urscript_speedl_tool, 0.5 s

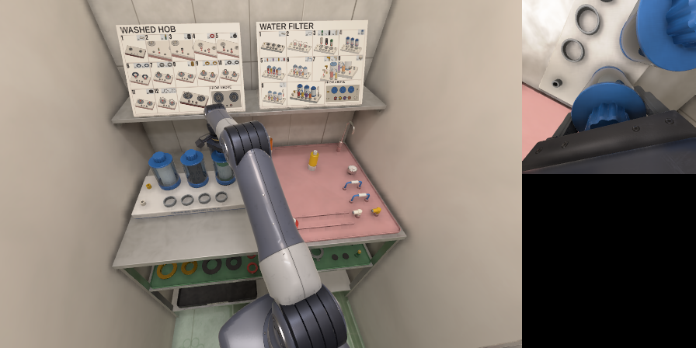R -159 596 680, 0 100 0, -85 0 53, 91. Base. Camera 738, 0 70 71, 100 0 0

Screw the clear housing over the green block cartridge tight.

speedl(in_tool([0.000, 0.000, 0.001, 0.00, 0.01, 1.99]), a=5)
rq_move(60)
set_base([0.000, 0.000, 0.000])
